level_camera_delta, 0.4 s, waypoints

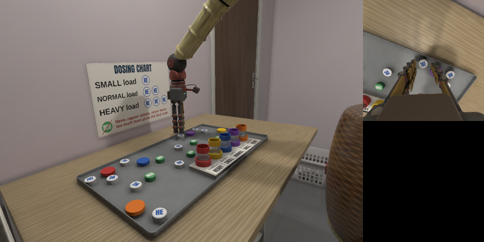R -18 257 854, 0 100 0, 28 0 96, 43. Camera 316, -1 26 97, 100 5 0

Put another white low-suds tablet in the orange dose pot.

R501523498
